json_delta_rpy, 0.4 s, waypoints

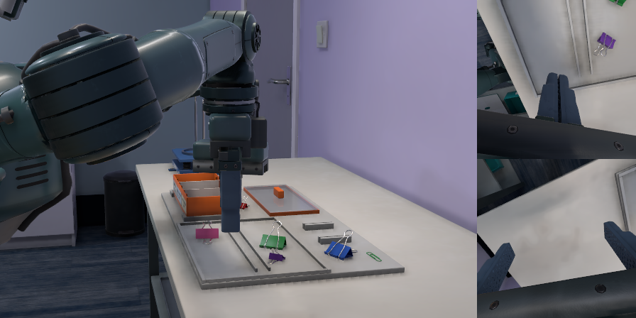R 393 -136 959, 0 0 -100, 0 100 0, 110. L 400 66 890, 0 -3 -100, 96 -27 1, 1. Base. Camera 377 -887 1157, 4 98 -18, 100 -4 0

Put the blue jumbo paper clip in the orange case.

{"right": {"position": {"x": -0.1, "y": 0.2, "z": -0.4}}, "left": {"position": {"x": -15.9, "y": 152.5, "z": 15.7}, "rotation": {"roll": 0.5, "pitch": 0.2, "yaw": -11.7}, "grip": 0.02}, "base": {"forward": -0.1, "left": 0.1, "turn_left": 0.0}}
